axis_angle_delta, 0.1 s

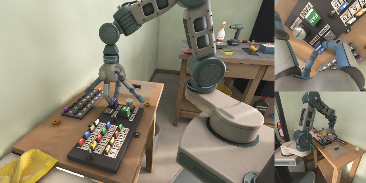R 463 205 56, -4 10 -99, 87 49 2, 160, tips 0 -126 136, 22 0 156, 0 127 135, -20 0 156. Base. Camera 20 482 387, 63 -60 -50, -69 -72 -2

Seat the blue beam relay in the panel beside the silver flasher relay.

position: 0.0 0.1 0.1; rotation: 0.88 0.26 0.41 0.2; thumb: 0.0 0.0 0.0; index: 0.6 0.0 -0.1; middle: 0.0 -0.6 0.5; ring: -0.6 0.0 -0.1
base: 0.0 0.0 0.0
